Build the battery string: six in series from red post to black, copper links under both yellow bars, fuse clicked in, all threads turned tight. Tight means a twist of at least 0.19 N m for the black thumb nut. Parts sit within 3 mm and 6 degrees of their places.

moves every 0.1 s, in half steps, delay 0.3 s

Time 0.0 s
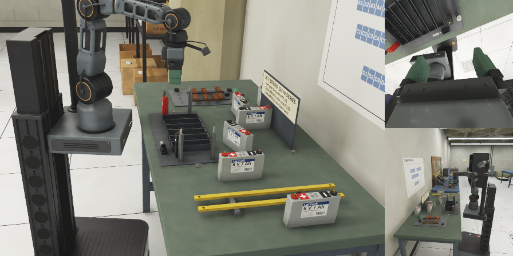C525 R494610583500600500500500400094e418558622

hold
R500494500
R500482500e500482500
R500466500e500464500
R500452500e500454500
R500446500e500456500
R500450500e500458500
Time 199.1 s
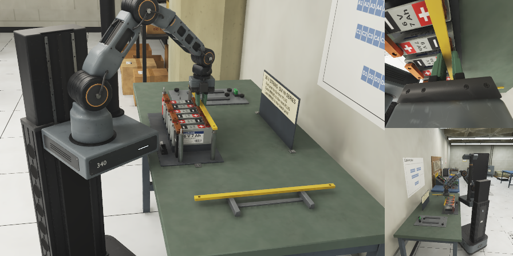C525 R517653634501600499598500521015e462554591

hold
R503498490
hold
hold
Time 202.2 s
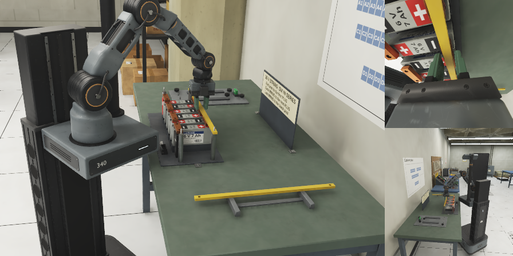C525 R517655633500600499598500521026e463554591

R535472420500530500500
R540484407500536500500
R544490402500540500500
R545494400500540500500
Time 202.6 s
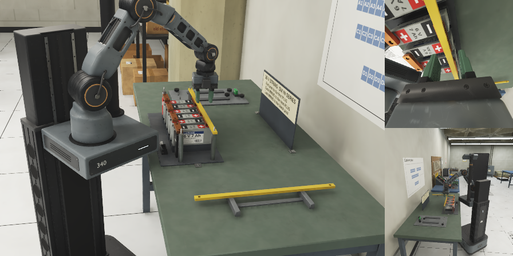C525 R522646624500600499600500508040e461550584

R545494398500540500500
R545494398500540500500
R545496398498540499500
R545500400498540499500
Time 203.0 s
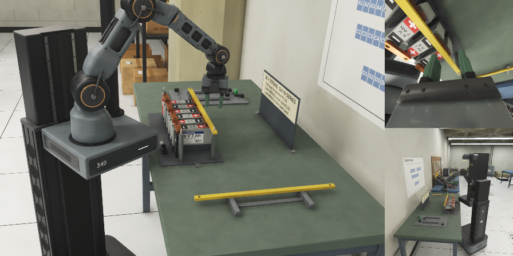C525 R533643600500600499597500476040e464550575

R545508400500540500500
R543520404500538500500
R543530406498538499500
R542538408498538499500
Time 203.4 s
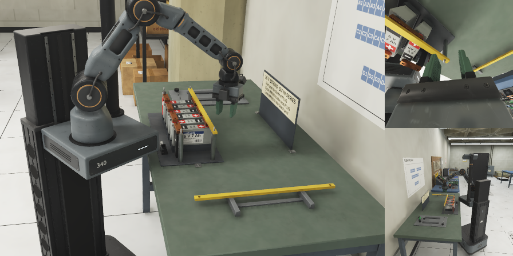C525 R543643579499600500586500449040e470552568

R542544408501536498500
R542546408501536498500
R540546407500536500500
R540546409498536499500
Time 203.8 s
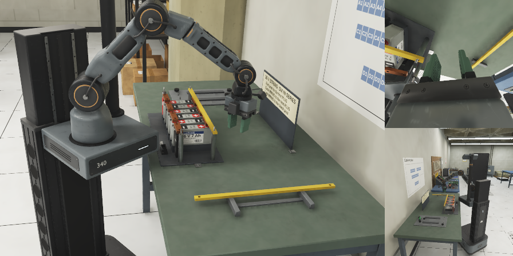C525 R552651559499600500568500427040e479559560

R542548410498536499500
R541546412499536498500
R539546413501536498500
R534540424501530498500
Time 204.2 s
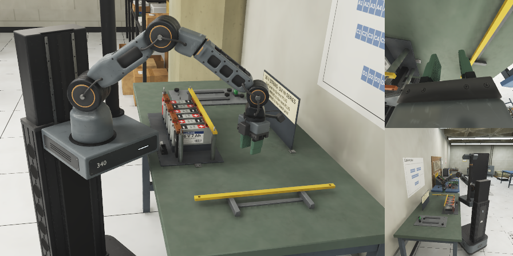C525 R561661540499600500547500412040e488571551

R527532441500524500500
R519520462498516499500
R510510478498508499500
R504504493
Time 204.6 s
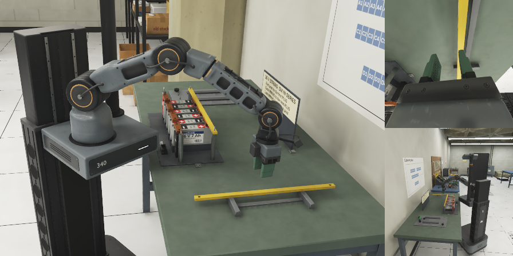C525 R568669525499600501527501404040e494585542

R502502499
hold
hold
hold
